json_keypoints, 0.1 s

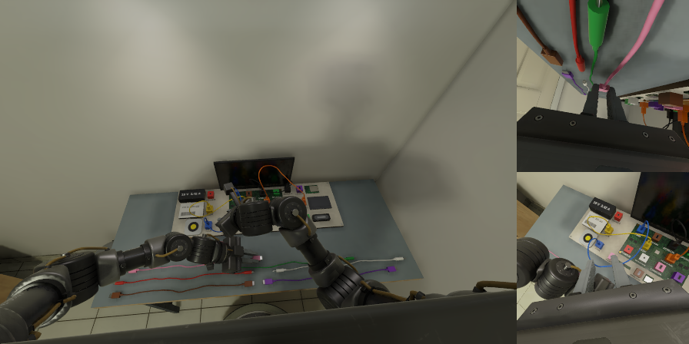R 435 70 211, 44 43 -79, 69 -73 -1, 30. L 352 -12 36, -1 -79 -62, 100 -1 0, 16. Base. Head -5 52. Camera 126 -7 827, 61 -5 -79, -9 -100 0
{"right": {"points": [382.4, 18.5, 306.2, 417.7, 88.1, 211.8, 451.8, 52.2, 211.0]}, "left": {"points": [352.9, 82.9, 109.5, 369.6, -11.9, 35.7, 333.9, -11.5, 35.7]}, "base": [0.0, 0.0, 0.000], "head": [-0.086, 0.906]}

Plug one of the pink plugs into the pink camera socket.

{"right": {"points": [382.1, 19.0, 306.2, 417.4, 88.6, 211.7, 451.5, 52.7, 211.0]}, "left": {"points": [353.2, 82.9, 121.5, 361.9, -12.0, 48.0, 341.9, -11.8, 48.0]}, "base": [-0.1, 0.0, 0.000]}
